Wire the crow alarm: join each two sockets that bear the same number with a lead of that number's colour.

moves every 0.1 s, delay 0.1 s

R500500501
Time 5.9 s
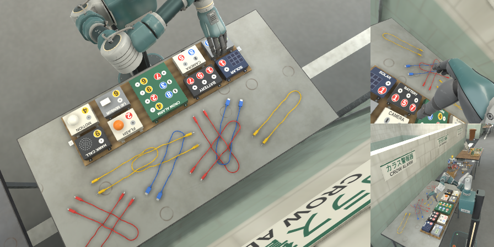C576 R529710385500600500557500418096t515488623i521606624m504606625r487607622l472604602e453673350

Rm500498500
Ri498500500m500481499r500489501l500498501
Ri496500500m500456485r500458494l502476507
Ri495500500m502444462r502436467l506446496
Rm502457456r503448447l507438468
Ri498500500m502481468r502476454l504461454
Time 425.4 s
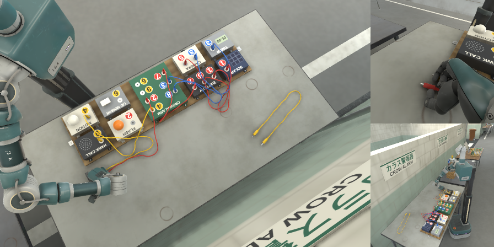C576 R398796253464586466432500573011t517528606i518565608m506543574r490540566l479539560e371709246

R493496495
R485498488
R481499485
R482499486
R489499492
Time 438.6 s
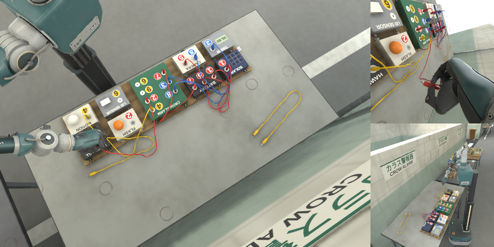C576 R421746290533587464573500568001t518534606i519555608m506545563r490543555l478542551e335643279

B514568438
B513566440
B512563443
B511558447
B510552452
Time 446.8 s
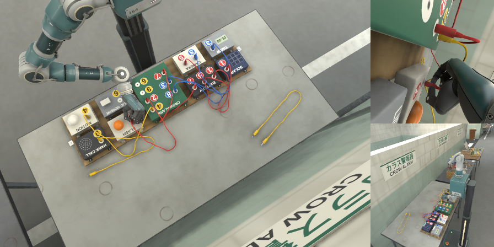C576 R441780320470545416595503468000t517535606i519555608m507545563r490543555l478542551e362714357

R499509502
R499509502
R499510503t504523484
R499510502
hold
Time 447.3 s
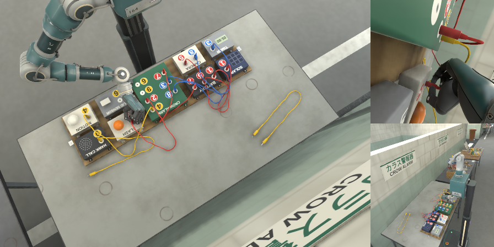C576 R441782320470545416595502468000t516535606i518556608m507545563r490543555l478542551e363715357

hold
R499506502
R499504502
R499501501
R499499501t504518490i504481487
Rt501506497i501493496
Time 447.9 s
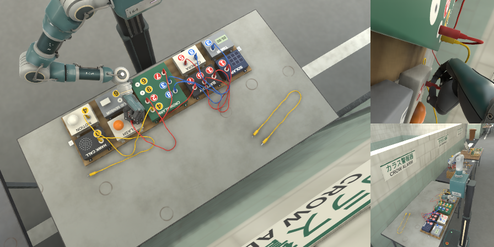C576 R441782320470546416595503468000t516536606i518556609m507545563r490543555l478542551e363714357

Rt499499500i500501500
Rt499498500
R500500501t500498500i500502500
Rt500497500i500502500
Rt500494500i499507499m500499502r500499502l500499501
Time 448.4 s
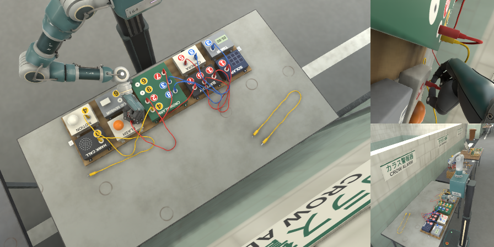C576 R441782320470546416595503468003t515534606i518558609m507545563r490543555l478542551e362714357

Rt501496501i499507499m500499505l501497503
Rt502499501i500505499m500500506r500499505l500499504
Ri500501499m500500506r500499504l501498504
R501499503t501499500i500501500m500500506r500499507l501499505
R505494512m500499505l500500503
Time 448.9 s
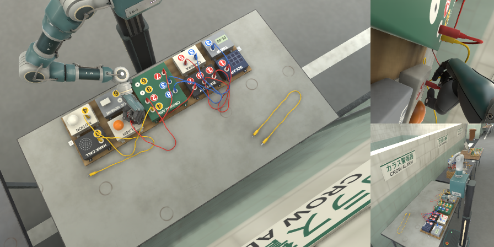C576 R441782320470546416595503468010t517530607i518565608m507545570r490541560l478540555e362714357

R508486520500499500500r500499504l500500503
R506473515504495499500e489483491
R501463504508489498500r500500501
R496460495512483497500l501500501
R494461492516479497500
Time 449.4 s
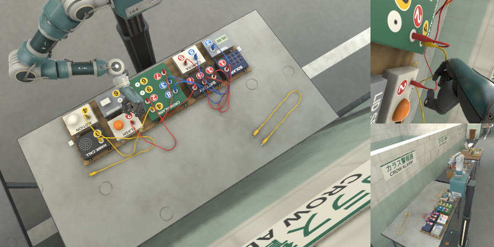C576 R443769326480553417598503479011t517529606i518566608m507544574r490540566l478539559e358707354

R493463490517477498500
R492465489517477499500
R488467486517477501500
R485469483517476503500
R482475479517476505500
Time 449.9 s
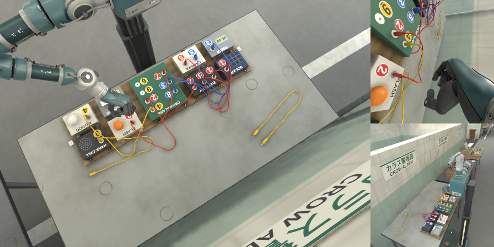C576 R439751320513576436597502522011t517529606i518566608m507544574r490540566l479539559e349662341

R480481477516479506500
R486489485510487504500
R496496496504495501500
hold
R503500501
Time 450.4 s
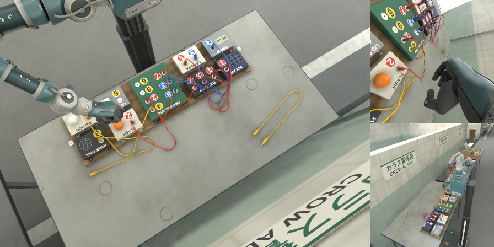C576 R432745313522587456588501547011t517529606i518566608m507544574r490540566l479539559e348645346

B501499500
B506493500
B514483500
B523473500
B529467500
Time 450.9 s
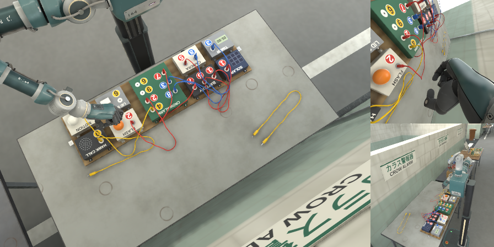C576 R431745309522587456589502546011t517529606i518566608m507544574r490541566l479539559e347646342

B530467500
B525473500
B515483499
hold
R503497507
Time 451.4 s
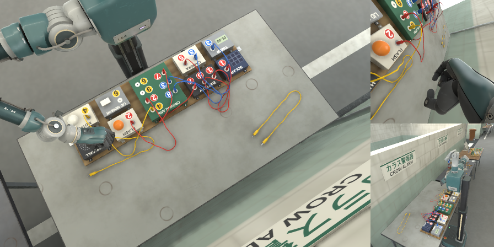C576 R425746289522587456589501546011t517529606i518566608m507544574r490541566l479539559e341645323

hold
hold
hold
hold
hold
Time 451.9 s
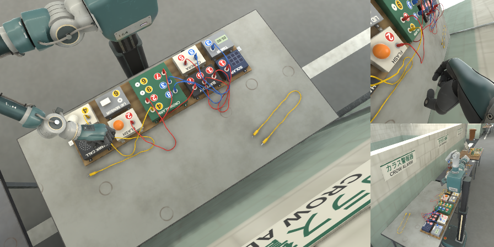C576 R425745291522587456589501546011t517529606i518566608m507544574r490541566l479539559e340646324

hold
hold
hold
R492498489506490504500
R481497477512480507500
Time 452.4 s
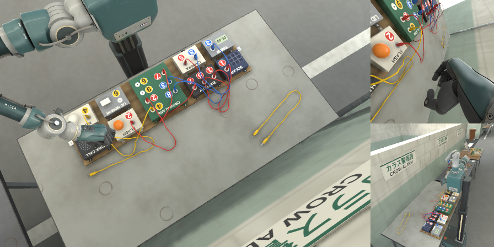C576 R425745291522588457588501548011t517529606i518566608m507544574r490541566l479539559e340646324

R476500471514476509500
R476506472514477511500
R477513475513477513500
R479519477511476514500
R481524480509476515500
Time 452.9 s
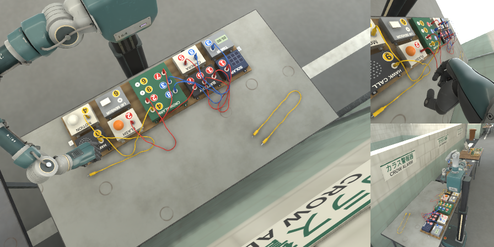C576 R412749277516598488559500581011t517529606i518566608m507544574r490541566l479539559e343664317

R483527482508476517500e535552474
R485531485507476518500
R488533487505476517500
R490535490504476518500
R491535492502476518500
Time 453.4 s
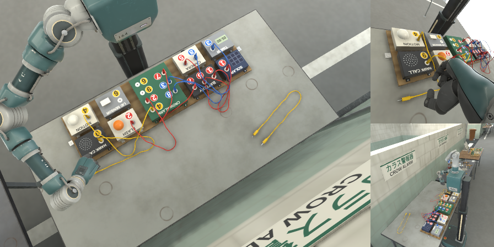C576 R403765268489599502519500598011t517529606i518566608m507544574r490541566l479539559e361690305

R493537494500475518500
R494538495499475518500
R496538497498476518500
R498536499496478516500
R499530500496483511500
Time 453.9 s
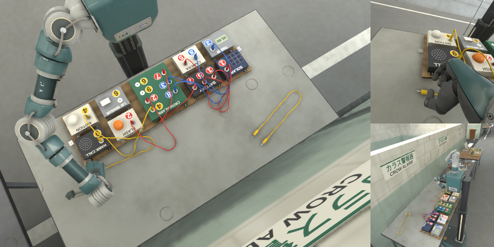C576 R398785264459591491476499597011t517529606i518566608m507544574r490541566l479539559e380702299

R500523501497489507500
R500513501
hold
hold
hold
hold
